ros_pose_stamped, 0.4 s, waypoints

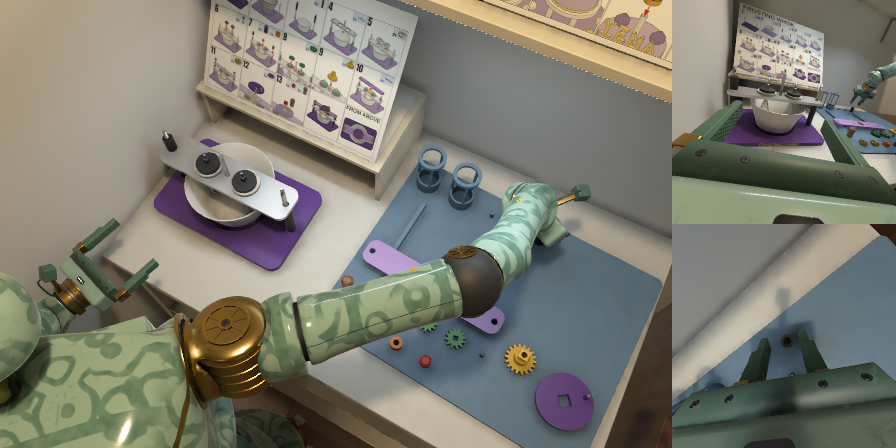R 215 -846 901, 11 -45 -88, -97 -24 0, 40. L 391 -64 979, 48 -88 4, -88 -48 -1, 110. Base. Camera -190 -333 2025, 43 -9 -90, -29 -96 -4
right_pose: {position: {x: 0.2155, y: -0.8464, z: 0.9011}, orientation: {x: 0.765, y: -0.598, z: 0.189, w: 0.148}}
right_gripper: {position: 0.0396}
left_pose: {position: {x: 0.3906, y: -0.0641, z: 0.9789}, orientation: {x: 0.594, y: -0.355, z: 0.622, w: 0.365}}
left_gripper: {position: 0.1100}
base: {forward: 0.0000, left: 0.0000, turn_left: 0.000}

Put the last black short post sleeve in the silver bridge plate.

right_pose: {position: {x: 0.2141, y: -0.8516, z: 0.8992}, orientation: {x: 0.764, y: -0.598, z: 0.189, w: 0.150}}
left_pose: {position: {x: 0.3904, y: -0.0642, z: 0.9793}, orientation: {x: 0.596, y: -0.358, z: 0.620, w: 0.363}}
base: {forward: 0.0002, left: 0.0002, turn_left: 0.001}
